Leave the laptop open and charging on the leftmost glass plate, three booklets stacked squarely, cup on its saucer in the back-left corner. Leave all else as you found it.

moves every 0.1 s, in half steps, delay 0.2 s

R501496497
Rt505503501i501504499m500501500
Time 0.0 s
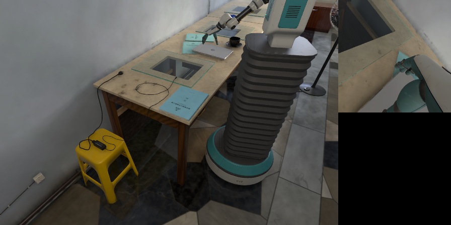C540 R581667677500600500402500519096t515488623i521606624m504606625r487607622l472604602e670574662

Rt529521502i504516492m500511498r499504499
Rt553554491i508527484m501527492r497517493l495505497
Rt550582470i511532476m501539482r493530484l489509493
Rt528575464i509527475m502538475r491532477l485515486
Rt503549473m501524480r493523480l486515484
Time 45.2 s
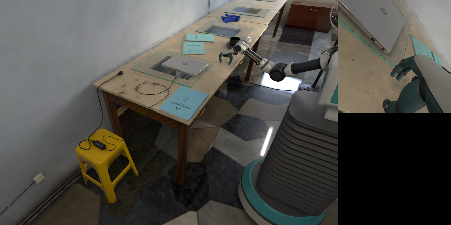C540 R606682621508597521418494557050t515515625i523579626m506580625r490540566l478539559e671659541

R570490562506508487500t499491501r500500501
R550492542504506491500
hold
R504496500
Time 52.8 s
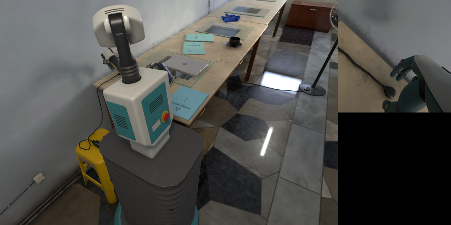C540 R391681592518595524420500560048t515515624i524578625m506578625r490540566l479539559e446654503

B508500500
B504500500
hold
hold
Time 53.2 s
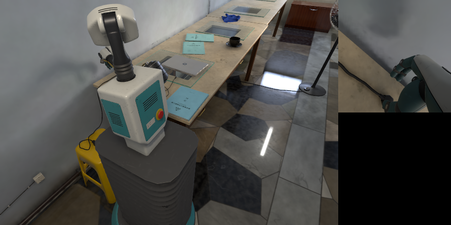C540 R386681595518595524420500560048t515515624i524578625m506578625r490540566l479539559e441654506

R523502518500502500500
R541512538
R544530543502502499500
R528544530
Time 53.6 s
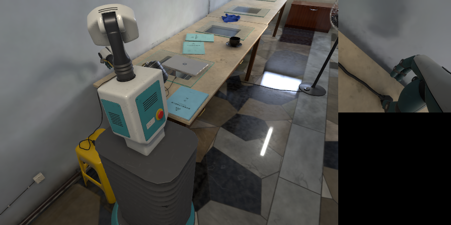C540 R387681595518595524420500560048t515515624i524578625m506578625r490540566l479539559e442654507

R518546517
R511538510
R507530503
R504526500
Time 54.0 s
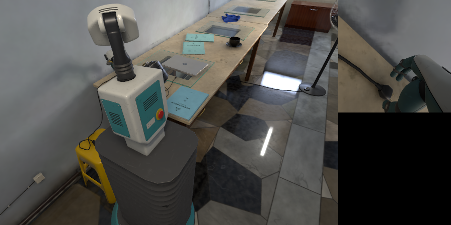C540 R394690603519595524421500561048t515515624i524578625m506578625r490540566l479539559e444652509

R503514498
R501504497
R501496497
hold
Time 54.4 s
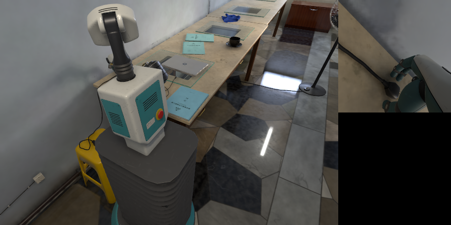C540 R395696604519595524421500561048t515515624i524578625m506578625r490540566l479539559e444653509

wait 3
R501494494
hold
R502494496
hold
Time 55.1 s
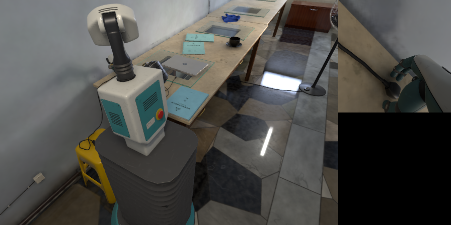C540 R395696604519595525421500561048t515515624i524578625m506578625r490540566l479539559e444653509

hold
hold
Rt500507500i500495500m500495500
hold
Ri500495500
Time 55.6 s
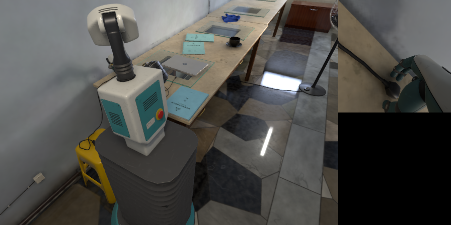C540 R395695604519595525421500561048t515515624i523578625m506578625r490540566l479539559e444653509

Rt500505500i500495500m500496500
Rt500504500i500495500m500496500
Rt500504500i500495500m500496500
Rt500504500i500495500m500496500
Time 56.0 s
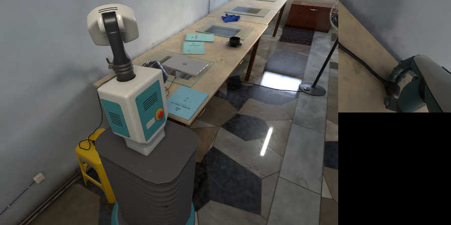C540 R395695604519595525421500561034t515523624i523571625m506572625r490540566l479539559e444653509

Rt500504500i500495500m500496500
Rt500502500i500495500m500498500
Rt500499500i500495500m500501500
Rt501507498i500498499m500497499
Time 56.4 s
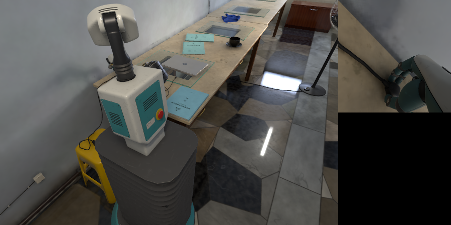C540 R395695604519595525421500561026t515526625i524565626m506568625r490540566l479539559e444653509

Rt502518495i499494498m500492497r500501498l500500498
Rt502523493i499492497m500490497r500500497
Rt502520494i498491497l501500497
Rt501520494i498490497m500490497r500500497
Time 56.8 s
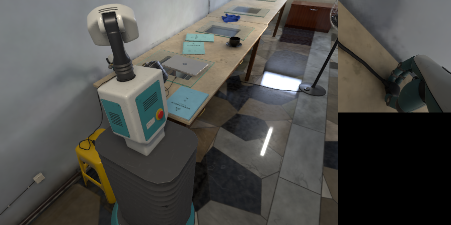C540 R395695604519595525421500561023t515528624i524565625m506568625r490540565l479539558e444653509

Rm500489496r500500497l501501498
Rt501521494i499489497l500500498
Rt502521493r500500497l500500498
Rt502522493l500500498
R500492496t502523492i498489496r500501497l500501498
R497476492m499488495l500501498
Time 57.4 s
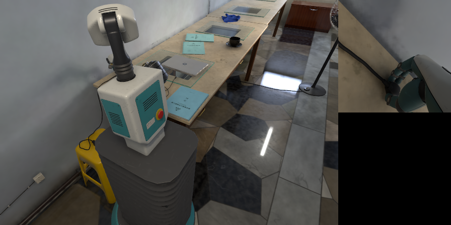C540 R395695604519595525421500561022t515528624i524564625m507567625r490540561l479540555e444653509

R494454487t502524492i498488496r500501498l500501498
R488434474r500501498
R481426458500498500500t502525491l500501499
R471440435500488500500t503526491i498487496m500487495r499501499
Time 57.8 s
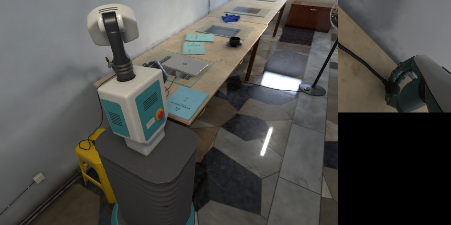C540 R394690603519595525421500561022t515528624i524564625m506567625r490541557l478541552e445654509

R468464419500474500500t503527490r499502499
R464484405500464500500
R461494397500460500500
R459500394497458499500
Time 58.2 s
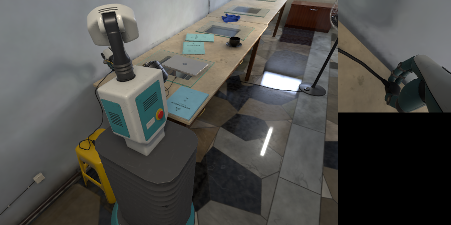C540 R389681592517595526416500554022t515528624i524564625m506567625r490542556l478542551e446658506

R459500394497458499500
R459498394497458499500
R460500395500458500500
R460502395500458500500
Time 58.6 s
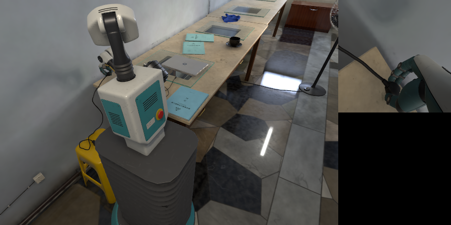C540 R381681572509595530404500529022t516529624i524564625m506567625r490543556l478542551e448667499

R463504400500458500500
R469508409498460501500
R475516419498458501500
R483526432497460499500
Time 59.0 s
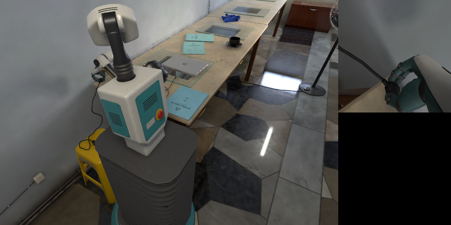C540 R373682552500595532400500501022t516529624i524564625m506567625r490543556l478542551e447673491

R490532443499458498500
R498538452500458500500
R501544457500458500500
R502546461498460501500
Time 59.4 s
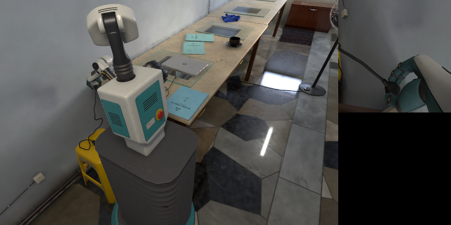C540 R369687538492595530404500472022t516529624i524564625m506567625r490543556l478542551e447676486

R502546461498460501500
R502546461500460500500
R504542465500462500500
R501526476500476500500
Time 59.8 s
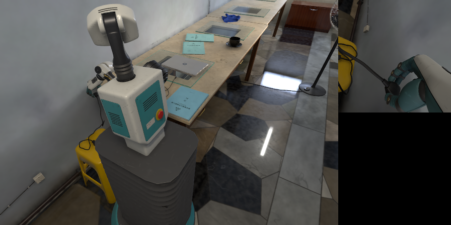C540 R368696530483595526416500446022t516529624i524564625m506567625r490543556l478542551e450679485

R503508489500490500500
hold
hold
hold
